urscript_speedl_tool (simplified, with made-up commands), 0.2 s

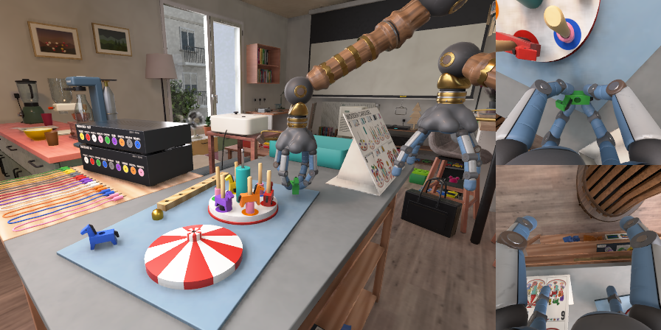R 517 216 682, 0 100 0, -100 0 -3, 195, tips 0 -110 179, 109 0 179, 0 109 179, -109 0 179. L 148 288 784, 0 100 0, -75 0 66, 30, tips 0 26 178, 27 1 178, -1 -24 178, -25 -2 178. Base. Camera 346, 0 28 96, 100 0 0

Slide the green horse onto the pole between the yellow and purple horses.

right: speedl(in_tool([0.000, 0.000, 0.000, 0.00, 0.00, 0.00]), a=5)
right: rq_move(0)
right: set_thumb([0.000, 0.000, 0.000])
right: set_index([0.000, 0.000, 0.000])
right: set_middle([0.000, 0.000, 0.000])
right: set_ring([0.000, 0.000, 0.000])
left: speedl(in_tool([0.004, 0.003, -0.189, 0.00, 0.00, 0.00]), a=5)
left: rq_move(235)
left: set_thumb([0.000, 0.000, 0.000])
left: set_index([0.000, 0.000, 0.000])
left: set_middle([0.000, 0.000, 0.000])
left: set_ring([0.000, 0.000, 0.000])
set_base([0.000, 0.000, 0.00])
